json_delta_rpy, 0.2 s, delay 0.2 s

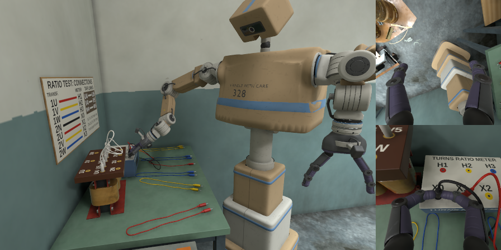R 363 -577 123, 62 -52 -59, -63 -77 1, 7, tips 0 -12 130, 0 12 131. L 251 331 236, 0 0 -100, 47 -88 0, 126, tips 0 75 146, 0 -74 147. Base. Camera 880 400 531, -69 -69 -23, -70 71 -3

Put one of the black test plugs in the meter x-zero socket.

{"right": {"position": {"x": -0.1, "y": -0.2, "z": -5.2}, "grip": 0.00, "thumb": {"thumb_x": 0.0, "thumb_y": 3.1, "thumb_z": -2.5}, "index": {"index_x": 0.0, "index_y": -4.5, "index_z": -4.5}}, "left": {"position": {"x": 0.0, "y": 0.4, "z": -0.1}}}
